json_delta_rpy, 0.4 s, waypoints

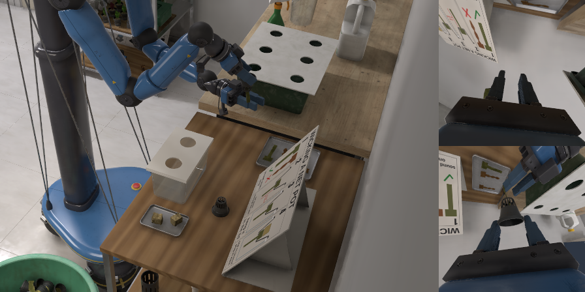R 595 -60 301, 62 36 -69, -50 87 1, 52. L 628 -26 173, 92 -39 8, 40 92 -3, 30. Base. Camera 863 -1458 1249, -18 73 -66, 95 29 6

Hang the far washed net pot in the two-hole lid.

{"right": {"position": {"x": -42.5, "y": -79.2, "z": -7.9}, "rotation": {"roll": 0.4, "pitch": 0.2, "yaw": -2.3}, "grip": 0.54}, "left": {"position": {"x": 27.7, "y": -30.0, "z": -40.0}, "rotation": {"roll": 4.8, "pitch": 19.3, "yaw": -0.2}, "grip": 0.26}, "base": {"forward": 0.1, "left": 0.0, "turn_left": 0.0}}
